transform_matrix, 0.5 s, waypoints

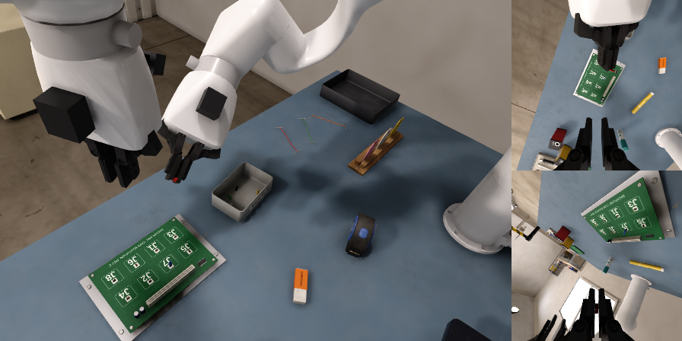R 513 86 191, -27 83 -49, -71 -52 -48, 4. L 498 183 282, 1 0 -100, -94 -34 0, 12. Camera 224 317 572, 37 -58 -72, -79 -61 9
right matrix: 0.650 -0.709 -0.274 0.513 -0.213 -0.516 0.830 0.086 -0.729 -0.481 -0.487 0.191; gripper: 0.004
left matrix: 0.342 -0.940 0.006 0.498 -0.940 -0.342 -0.002 0.183 0.004 -0.005 -1.000 0.282; gripper: 0.012

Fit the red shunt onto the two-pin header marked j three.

right matrix: 0.102 -0.938 -0.330 0.513 -0.244 -0.346 0.906 0.139 -0.964 -0.012 -0.265 0.210; gripper: 0.000
left matrix: 0.342 -0.940 0.005 0.498 -0.940 -0.342 -0.002 0.182 0.004 -0.004 -1.000 0.269
